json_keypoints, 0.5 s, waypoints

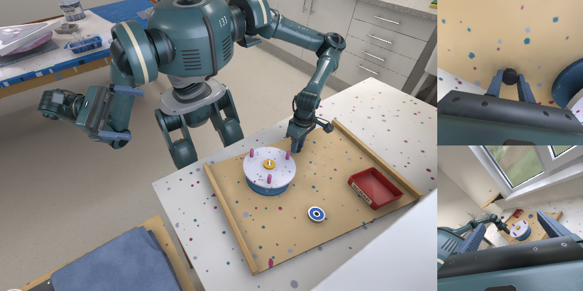R 277 -305 352, 66 75 -7, 67 -62 -41, 110. L 389 196 30, 1 0 -100, 17 -98 0, 31. Base. Camera 809 -357 722, -62 33 -72, 52 85 -6
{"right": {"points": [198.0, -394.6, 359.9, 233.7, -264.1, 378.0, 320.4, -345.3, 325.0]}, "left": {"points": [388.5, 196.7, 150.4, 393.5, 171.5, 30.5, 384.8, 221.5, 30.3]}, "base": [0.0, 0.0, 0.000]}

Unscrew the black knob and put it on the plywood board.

{"right": {"points": [198.3, -394.5, 360.3, 234.0, -264.0, 378.4, 320.7, -345.2, 325.4]}, "left": {"points": [389.5, 196.8, 150.4, 395.4, 166.3, 30.5, 384.6, 227.0, 30.3]}, "base": [-0.2, 0.0, 0.000]}
